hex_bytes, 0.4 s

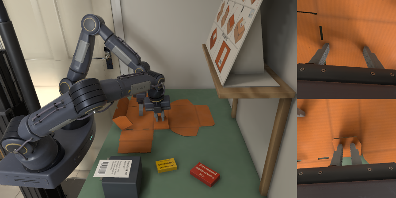R 14 561 874, 7 97 23, 100 -6 -6, 17. L -78 587 1012, -9 100 0, -5 0 -100, 79. Base. Camera 603, -3 46 89, 100 7 0

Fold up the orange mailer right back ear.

83A7FE8768067F97FDB0D7F780479B7F47FC7FB50B8008007FD
